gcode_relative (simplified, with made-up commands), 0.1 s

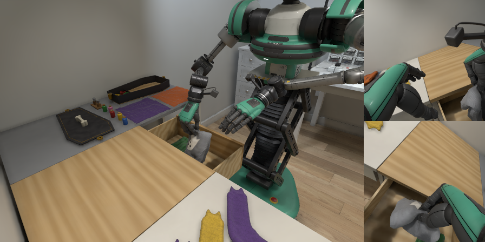R 482 -126 830, -22 11 -97, 97 -8 -23, 0, tips 14 35 126, 20 50 125, 4 50 125, -12 47 121, -28 49 109. L 459 32 917, 34 -37 -86, -93 -3 -36, 83, tips 15 1 125, 21 -96 127, 4 -97 125, -12 -98 122, -28 -99 105. Base. Camera 1037 405 1330, -58 -64 -50, -72 69 -5

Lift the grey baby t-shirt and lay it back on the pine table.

T1 G91 G1 X-0.7 Y-1.5 Z0.4 A0.4 B-0.6 C-0.6 S0.0
T2 G91 G1 X-0.7 Y-7.2 Z-5.7 A-2.0 B0.9 C-0.3 S84.7
